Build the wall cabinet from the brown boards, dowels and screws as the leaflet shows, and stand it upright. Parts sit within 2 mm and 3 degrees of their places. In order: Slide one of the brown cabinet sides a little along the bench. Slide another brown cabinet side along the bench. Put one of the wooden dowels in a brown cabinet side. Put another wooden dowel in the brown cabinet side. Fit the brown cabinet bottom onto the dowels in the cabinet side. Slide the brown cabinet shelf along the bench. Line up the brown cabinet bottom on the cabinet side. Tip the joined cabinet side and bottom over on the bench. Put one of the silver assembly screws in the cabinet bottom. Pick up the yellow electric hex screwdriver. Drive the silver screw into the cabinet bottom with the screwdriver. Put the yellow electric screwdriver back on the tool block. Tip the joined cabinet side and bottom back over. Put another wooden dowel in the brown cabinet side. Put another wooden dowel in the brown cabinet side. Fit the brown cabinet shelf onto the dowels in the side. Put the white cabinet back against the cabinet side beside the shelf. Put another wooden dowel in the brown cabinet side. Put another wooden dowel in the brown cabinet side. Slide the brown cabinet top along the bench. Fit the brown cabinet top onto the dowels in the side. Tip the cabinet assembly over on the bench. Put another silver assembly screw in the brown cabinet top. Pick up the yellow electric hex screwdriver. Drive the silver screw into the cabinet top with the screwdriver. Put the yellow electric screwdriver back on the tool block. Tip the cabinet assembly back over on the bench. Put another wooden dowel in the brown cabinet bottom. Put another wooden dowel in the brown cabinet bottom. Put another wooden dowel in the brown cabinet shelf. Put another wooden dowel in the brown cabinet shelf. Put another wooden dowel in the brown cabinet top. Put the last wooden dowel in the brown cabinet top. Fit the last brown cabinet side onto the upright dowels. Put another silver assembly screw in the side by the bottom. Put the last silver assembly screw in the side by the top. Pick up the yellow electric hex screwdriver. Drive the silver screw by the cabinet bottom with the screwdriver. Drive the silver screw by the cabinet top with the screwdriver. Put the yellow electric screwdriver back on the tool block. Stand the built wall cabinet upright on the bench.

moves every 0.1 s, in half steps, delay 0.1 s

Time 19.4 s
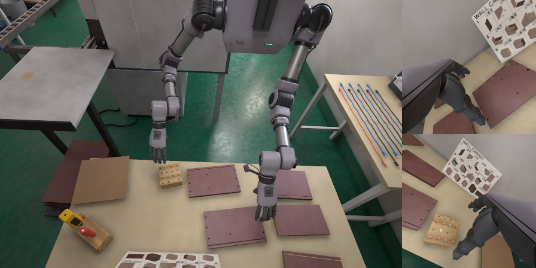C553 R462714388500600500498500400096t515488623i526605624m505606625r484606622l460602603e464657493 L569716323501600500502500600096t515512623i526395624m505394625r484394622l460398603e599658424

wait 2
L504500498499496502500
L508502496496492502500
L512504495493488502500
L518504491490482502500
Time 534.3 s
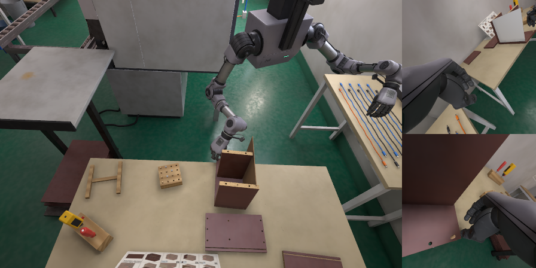C553 R532751405496600498428496431019t515529625i522563625m505563625r489540566l473538559e524712500 L735689440487598486545519587019t515470624i522436626m505436625r488435622l468435609e732682536

R406504491498514506500
R405510486499512504500
R407510477502512501500
R412506468503514500500
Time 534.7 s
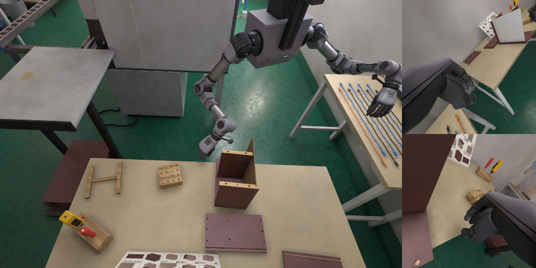C553 R512752403492600498421492439018t515530625i522563625m505563625r489540566l473538559e505701496 L734689440487598486545519587019t515470624i522436626m505436625r488435622l468435609e732682536

R417496456503516500500
R420490449500518500500
R425484443500520500500
R425480440498524499500
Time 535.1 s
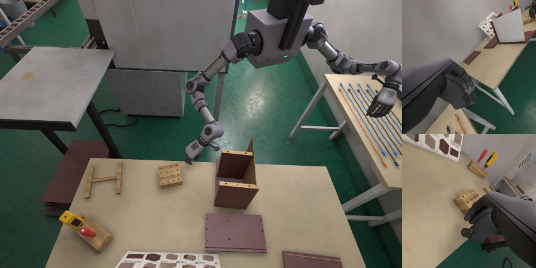C553 R494751393493600500414494449018t515530625i522563625m505563625r489540566l473538559e497692484 L735689440487598486545519587019t515470624i522436626m505436625r488435622l468435609e732682536

R425478440498526496500
R426482445500526494500
R428490452498528493500
R436500462498526493500
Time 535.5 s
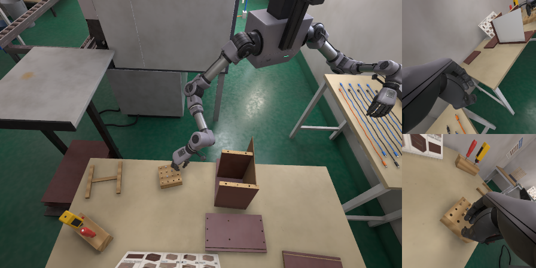C553 R478747381497600501406497466018t515530625i522563625m505563625r489540566l473538559e499689470 L735689440487598486545519587019t515470624i522436626m505436625r488435622l468435609e732682536

R458512478500516494500
R484522491
hold
R504508501
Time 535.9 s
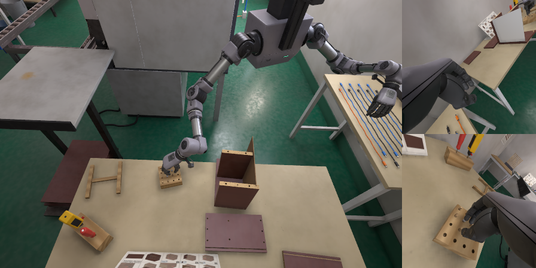C553 R470750377501600500403501476018t515530625i522563625m505563625r489540566l473538559e502690465 L734689440487598486545519587019t515470624i522436626m505436625r488435622l468435609e732682536

hold
hold
hold
R502522501
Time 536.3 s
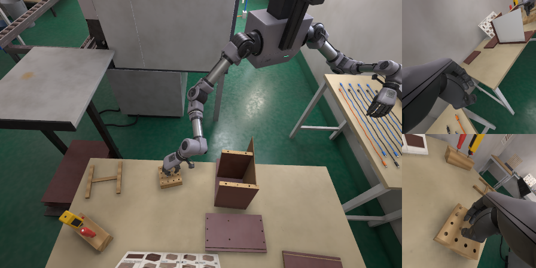C553 R470750377500600500403500476018t515530625i522563625m505563625r489540566l473538559e503691465 L735689440487598486545519587019t515470624i522436626m505436625r488435622l468435609e732682536

R502540501500502500500
R503536500
R501522498
R498510499
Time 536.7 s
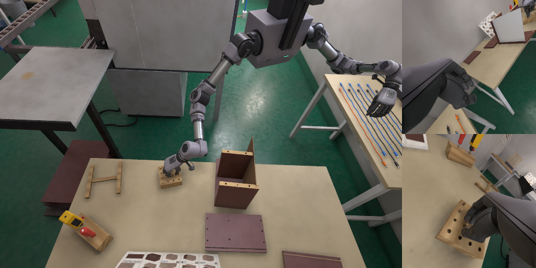C553 R471756377500600500403500477018t515530625i522563625m505563625r489540566l473538559e507694464 L735689440487598486545518587019t515470624i522436626m505436625r488435622l468435609e732682536

hold
hold
Rt501503500i500499500m500498500
Rt501506500i500496500m500495500
Rm500495500
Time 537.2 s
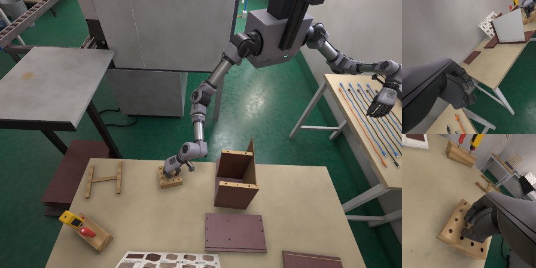C553 R471757377500600500403500476017t514530625i522563625m505562625r489540566l473538559e507694464 L735689440487598486545519587019t515470624i522436626m505436625r488435622l468435609e732682536

Rt500507500i500495500m500495500
Rt500507499i500495500m500495500
Rt500507499i500495500m500495500
Rt500507500i500495500m500494500
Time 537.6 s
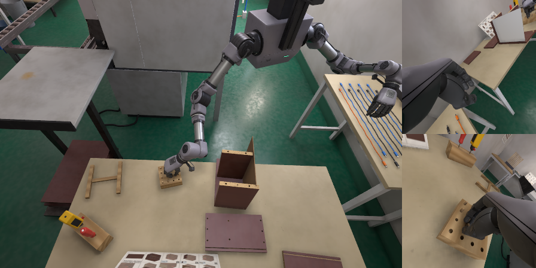C553 R471757377500600500403500476004t515537625i521556625m505555626r489540566l473538559e507694464 L735689440487598486545519587019t515470624i522436626m505436625r488435622l468435609e732682536

Ri500495500m500499500
Rt501504498i500499499m500498498r500500499
Rt501509496i500498498m500496497r500500497l500500498
Rt502511495i500497498m500494497
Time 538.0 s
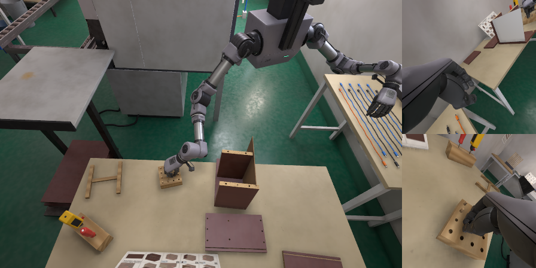C553 R471757377500600500403500477001t515538625i521554625m505554625r489540566l473538559e507694464 L735689440487598486545519587019t515470624i522436626m505436625r488435622l468435609e732682536

Rm500495498r500500497l500500497
Rt501509497i500495498m500495498r500500497
Ri500494498r500500497l500500498
Rr500500497l500500498
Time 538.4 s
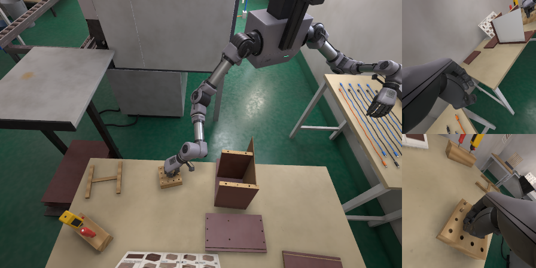C553 R471757377500600500403500477000t515540624i521554625m505552625r489541561l473538556e507694464 L735689440487598486545519587019t515470624i522436626m505436625r488435622l468435609e732682536

hold
Rr500501497l500501498
hold
Rt500505498i500496499m500497499r500501498l500501498
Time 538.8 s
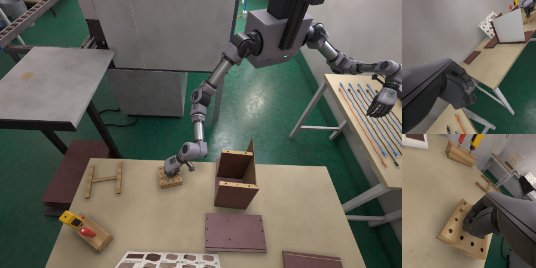C553 R471757377500600500403500477000t515540624i521554625m505552625r488541558l473538554e507694464 L735689440487598486545519587019t515470624i522436626m505436625r488435622l468435609e732682536

R502500501r500501499
R502494501l500501499
R500486500
R498474499
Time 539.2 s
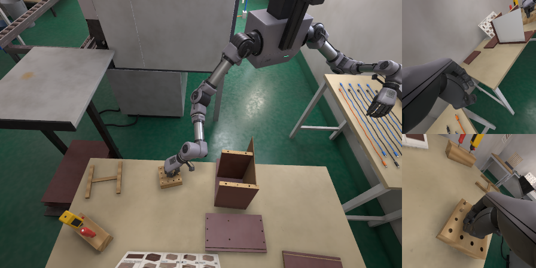C553 R471756377500600500403500477000t515539624i521554625m505552625r488542557l472539552e506694464 L735689440487598486545519587019t515470624i522436626m505436625r488435622l468435609e732682536

R503464500499498502500
R520458504496494505500
R542458512492488509500
R563468527487484515500
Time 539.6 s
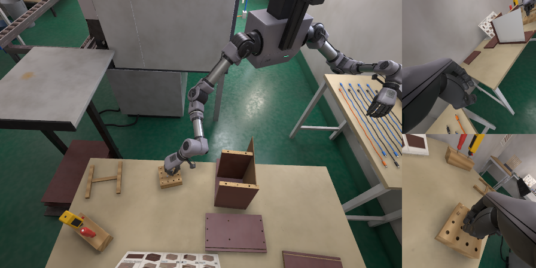C553 R473748377497600498404497474000t515539624i521554625m505552625r488542557l472540552e501691469 L735689440487598486545519587019t515470624i522436626m505436625r488435622l468435609e732682536

R578482544485480518500t500508497
R575494563485480518500t500509497i500495498m500496498l500500499
R571500578486480517500
R559504589487482515500r500501499
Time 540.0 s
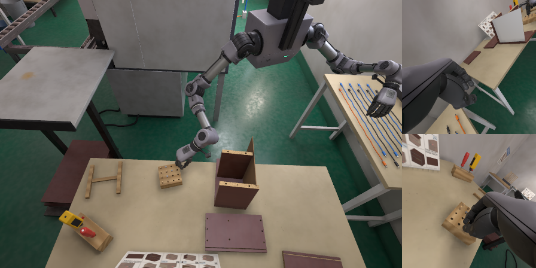C553 R488744387485598486410480462000t515540624i521554625m505552625r488542557l472540551e497693486 L735689440487598486545519587019t515470624i522436626m505436625r488435622l468435609e732682536

R553506592491482514500t501509497
R556504589497480510500l500501500
R565500578501478508500
R579496556505476504500
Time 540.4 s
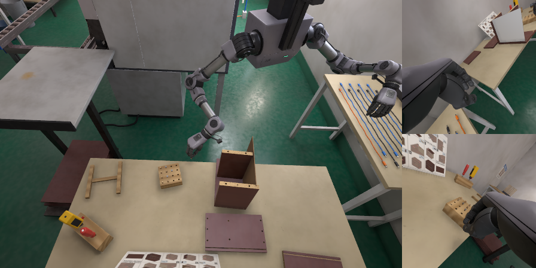C553 R501745406478595478418470451000t515540624i521554625m505552625r488543556l472540551e499695505 L735689440487598486545519587019t515470624i522436626m505436625r488435622l468435609e732682536

R591496532508474499500
R599496510511472496500
R602498497514472493500
R598504489515472492500
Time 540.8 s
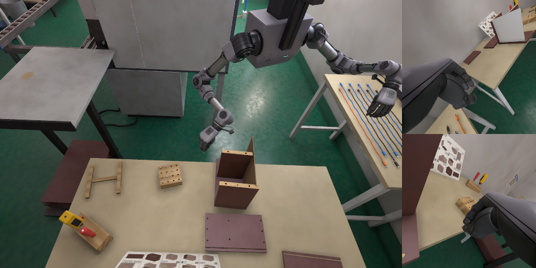C553 R521744411483596480429474434000t515540624i521554625m505552625r488543556l472541551e516706513 L735689440487598486545518587019t515470624i522436626m505436625r488435622l468435609e732682536

R599510484515472492500
R599516481515472492500
R599520481516470493500
R597524484518470491500
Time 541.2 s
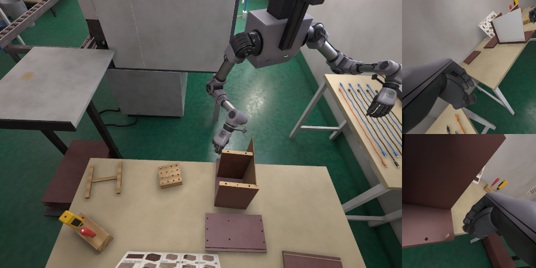C553 R542746408491599489443486419000t515540624i521554625m505552625r488543556l472541551e539716510 L735689440487598486545518587019t515470624i522436626m505436625r488435622l468435609e732682536

R595526486515470492500
R588528488512472492500
R576532491509476492500
R545532493507484495500
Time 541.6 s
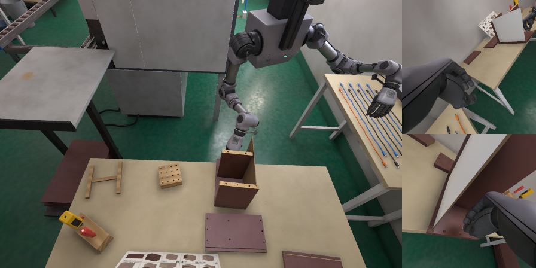C553 R562752405498600498462498408000t515540624i521554625m505552625r488543556l472541551e556718507 L735689440487598486545518587019t515470624i522436626m505436625r488435622l468435609e732682536

R514530499
R500518500
hold
hold
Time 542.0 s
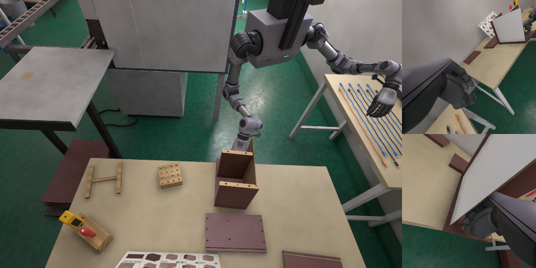C553 R566757405499600500466500406000t515540624i521554625m505552625r488543556l472541551e557718507 L734689440487598486545519587019t515470624i522436626m505436625r488435622l468435609e732682536

R503508503497500500500
R505518507496500502500
R505518507
R500512503
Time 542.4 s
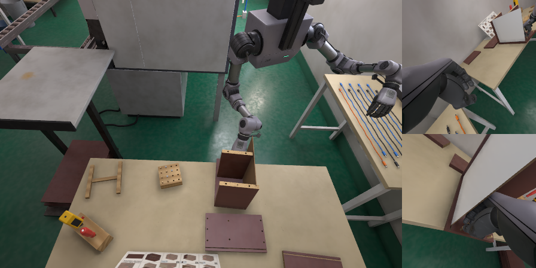C553 R567759406499600499466498406000t515540624i521554625m505552625r488543556l472541551e558718509 L735689440487598486545518587019t515470624i522436626m505436625r488435622l468435609e732682536

R498508499
R498508499
hold
hold
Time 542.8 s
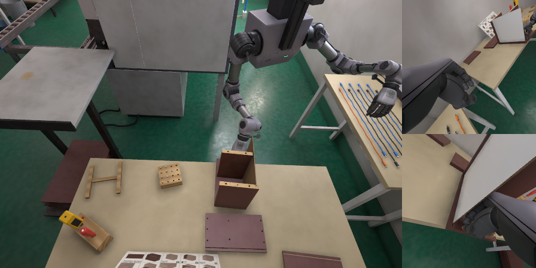C553 R566761406499600499466498406000t515539624i521553625m505552625r488543556l472541551e558718509 L735689440487598486545518587019t515470624i522436626m505436625r488435622l468435609e732682536

hold
hold
R501506498
R501510498i500497499
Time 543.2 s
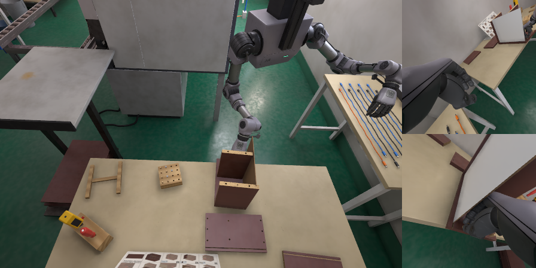C553 R566761406499600498466498406000t515539624i521553625m505552625r488543556l472541551e558718509 L735689440487598486545519587019t515470624i522436626m505436625r488435622l468435609e732682536

Rt501506498i500500499m500500499r500499502l500499502
R501504498t501498499i501506500m500506500r500497506l501498505
R501500498t500493501i501509501m500510501r500498506l500499506
Rt500492501i501509501m500510501r500498507l501498506
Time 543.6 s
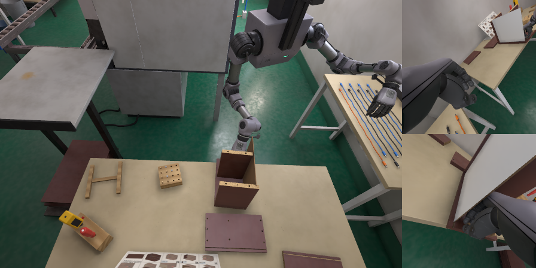C553 R567762406499600499466498406006t515537624i521558625m505557625r489541561l473539556e558718509 L735689440487598486545519587019t515470624i522436626m505436625r488435622l468435609e732682536

Rr500499505
R500496500t500498500i500502500m500502500
R500486500
R498478499
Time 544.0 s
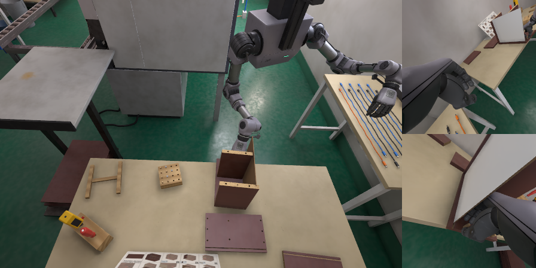C553 R567761406499600498466498406016t515531624i522563625m505563625r489540566l473537559e558718509 L735689440487598486545519587019t515470624i522436626m505436625r488435622l468435609e732682536

R495480491501500498500
R490486481
R490496481501500498500
R493506489
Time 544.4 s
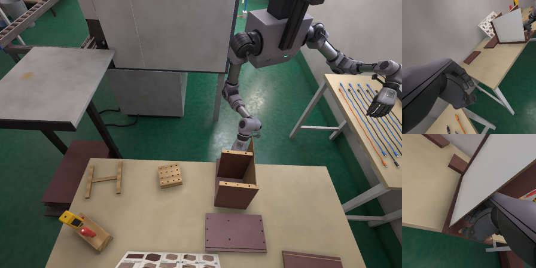C553 R565758403500600499466499406016t515532624i522563625m505563625r489540566l473537559e556718506 L735689440487598486545519587019t515470624i522436626m505436625r488435622l468435609e732682536

R496510499501502498500
R499512504
R499518507
R499522507
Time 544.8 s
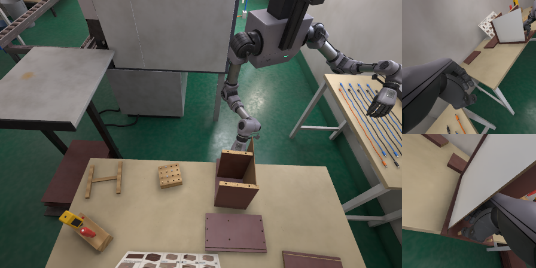C553 R565759402501600499465500406016t515532624i522563625m505563625r489540566l473537559e555718505 L735689440487598486545519587019t515470624i522436626m505436625r488435622l468435609e732682536

R499524507
R499524510
R498526512t499498501
R498526512
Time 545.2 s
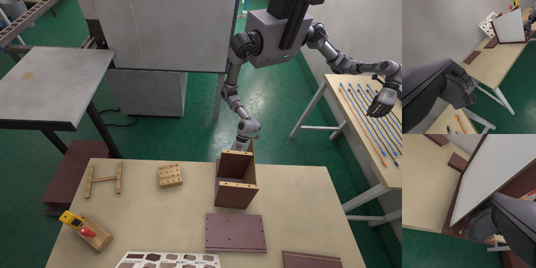C553 R565760403501600499465500406014t516534623i522563625m505563625r489540566l473537559e555718506 L735689440487598486545519587019t515470624i522436626m505436625r488435622l468435609e732682536

hold
Rt499496501
Rt499495502
Rt498494502
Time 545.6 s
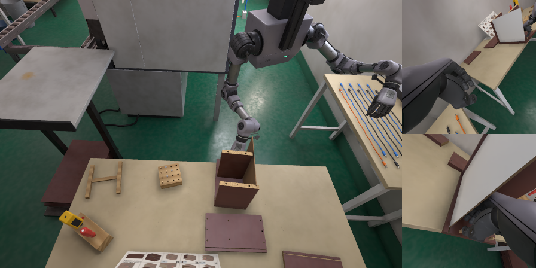C553 R565760403501600499465500406014t516534623i522563625m505563625r489540566l473537559e554718506 L735689439487598486545519587019t515470624i522436626m505436625r488435622l468435609e732682536

hold
Rt498493502
R498522509
R498516506t498492502
R499508502
R500496497
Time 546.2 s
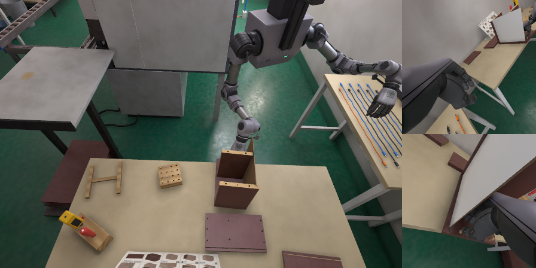C553 R565760403501600500465500406015t516533624i522563625m505563625r489540566l473537559e554718505 L735689439487598486545519587019t515470624i522436626m505436625r488435622l468435609e732682536

R500480497t498493502
R496464505
R491456516497500500500t501503499
R478472542494502500500t501505498
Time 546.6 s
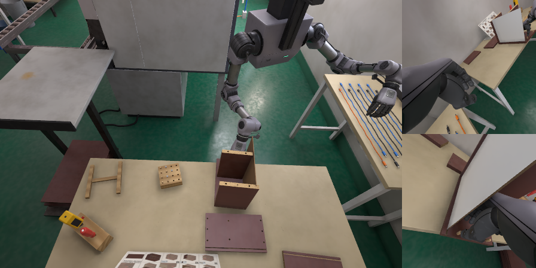C553 R564755403501600499465500406022t514526626i522563625m505563625r489540566l473537559e554718506 L735689440487598486545519587019t515470624i522436626m505436625r488435622l468435609e732682536

R469488562490506499500
R469500562490506499500t501502499
R476502548493504499500
R488500524
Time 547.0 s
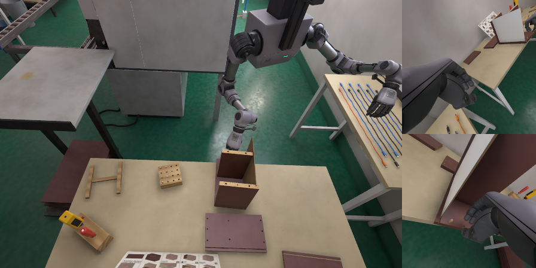C553 R558752415501600493462494408017t515531624i522563625m505563625r489540566l473537559e549715521 L735689440487598486545518587019t515470624i522436626m505436625r488435622l468435609e732682536

hold
hold
hold
hold
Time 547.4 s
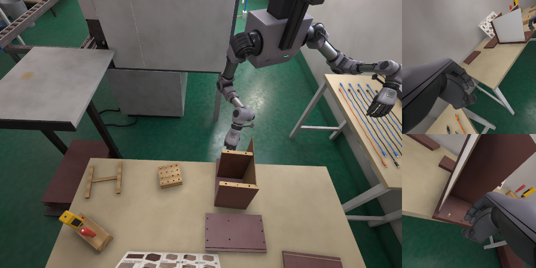C553 R557752416501600492462493408017t515531624i522563625m505563625r489540566l473537559e548714522 L735689440487598486545519587019t515470624i522436626m505436625r488435622l468435609e732682536

B500500499
B505500492
B513499478
B523497462
B531496449
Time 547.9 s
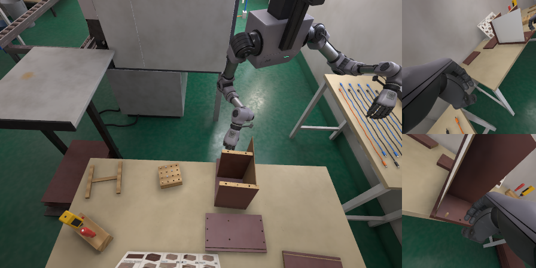C553 R554752416501600492458493410017t515531624i522563625m505563625r489540566l473537559e549714521 L732689431487598486549518585019t515470624i522436626m505436625r488435622l468435609e734682524

B537495439
B541494432
B543494428
B542494430
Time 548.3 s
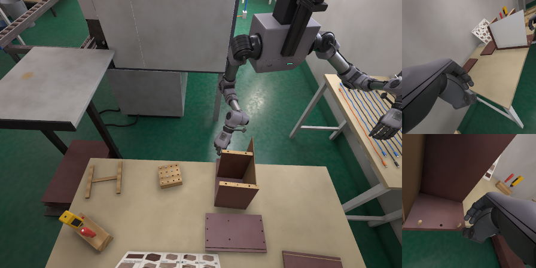C553 R537752411499600492442493419017t515531624i522563625m505563625r489540566l473537559e552714515 L715689393484598489564518575019t515470624i522436626m505436625r488435622l468435609e734682482

B540494433
B535495441
B529497451
B520498467
